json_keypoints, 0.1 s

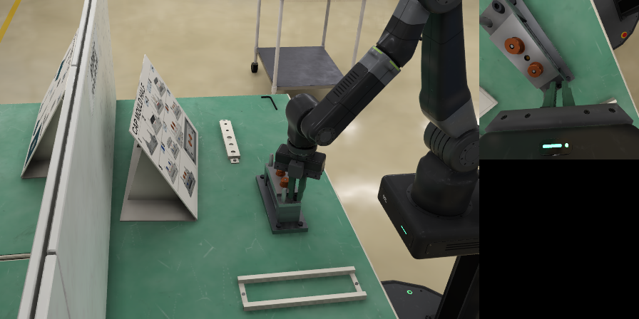R 449 -1 93, 0 0 -100, -86 51 0, 11. Base. Camera 797 1026 917, -16 -81 -56, -99 17 4
{"arm": {"points": [449.3, -1.1, 213.1, 462.6, -8.8, 93.1, 436.3, 6.7, 93.1]}, "base": [0.0, 0.0, 0.000]}

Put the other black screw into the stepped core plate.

{"arm": {"points": [449.3, -1.5, 212.6, 469.1, -13.2, 92.7, 429.9, 10.0, 92.6]}, "base": [0.0, -0.1, 0.000]}
